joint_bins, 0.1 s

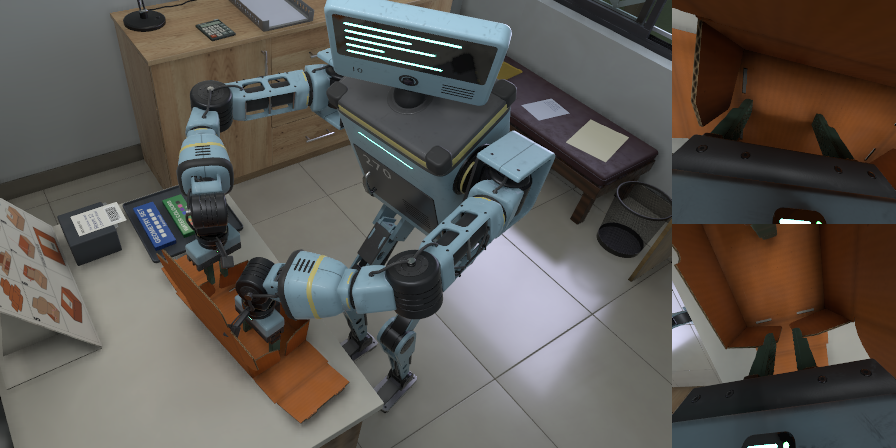R joints 116 25 -98 85 91 -82 -30, 550 -117 77, 0 0 -100, 100 0 0, 24. L joints 114 12 -108 74 94 -73 61, 559 54 17, 0 1 -100, 1 -100 -1, 84. Torso joints 418. Base. Camera 954 611 1081, -52 -48 -71, -73 68 8

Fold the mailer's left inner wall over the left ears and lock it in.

127 128 128 127 128 129 127 64 136 131 128 132 135 126 127 140 129 128 128 128
